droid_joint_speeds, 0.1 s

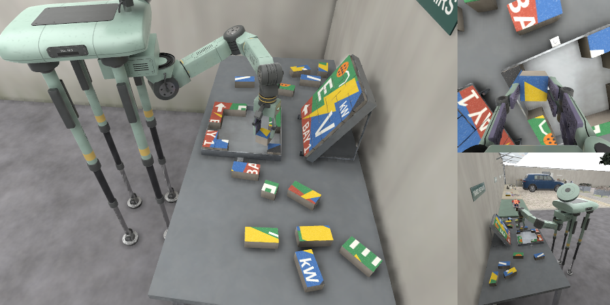R joints -19 110 81 103 68 94 42, 611 -279 111, 0 0 -100, -79 61 0, 51. Torso joints 572. Base. Camera 373 -1123 858, 8 70 -71, 99 -13 -2

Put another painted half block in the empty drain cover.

[-0.10, 0.03, 0.13, -0.24, -0.02, -0.04, -0.57, 0.66, 0.000, 0.000, 0.000, 0.00]
